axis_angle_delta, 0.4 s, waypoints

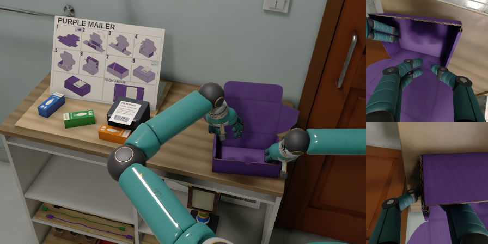R 625 -12 25, 54 2 -84, 4 100 5, 2, tips 0 -15 144, 12 4 145, -12 4 145. L 639 150 122, 35 -33 -88, 11 94 -31, 16, tips 0 17 145, 12 -16 146, -12 -16 147. Base. Camera -350 329 995, 76 -2 -64, 0 -100 4

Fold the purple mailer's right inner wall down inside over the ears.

right position: 0.0 0.0 -0.2; rotation: -0.35 0.91 0.25 0.1; gripper: 0.0; thumb: 0.0 0.6 -0.2; index: 0.0 -0.6 -0.3; middle: 0.0 -0.8 -0.4
left position: 0.6 -5.5 -0.1; rotation: -0.74 0.61 -0.29 17.1; gripper: 1.6; thumb: 0.0 -0.1 0.0; index: 0.0 -0.1 -0.1; middle: 0.0 0.0 0.0
base: 0.0 0.0 0.0
